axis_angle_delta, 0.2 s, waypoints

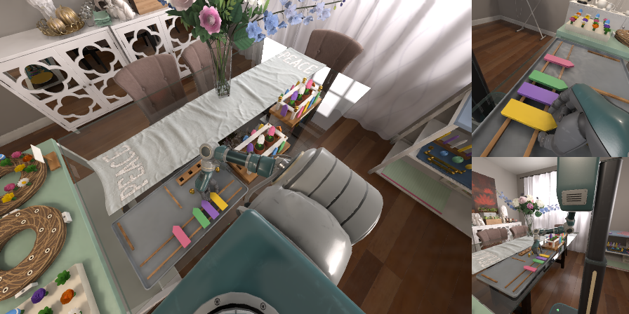R 325 -127 22, -42 -1 -91, -1 100 0, 20, tips 15 23 124, 15 71 125, 6 43 74, -10 41 66, -22 40 59. Base. Head -46 60. Camera 99 -52 754, 34 -36 -87, -72 -69 0

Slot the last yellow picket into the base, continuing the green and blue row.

position: 0.0 0.0 0.1; rotation: -0.59 -0.67 -0.44 0.1; gripper: 1.7; thumb: 0.0 0.2 0.0; index: 0.0 -0.2 0.0; middle: 0.0 0.0 -0.1; ring: 0.0 0.0 -0.1; little: 0.0 0.0 -0.1
base: 0.0 0.0 0.0
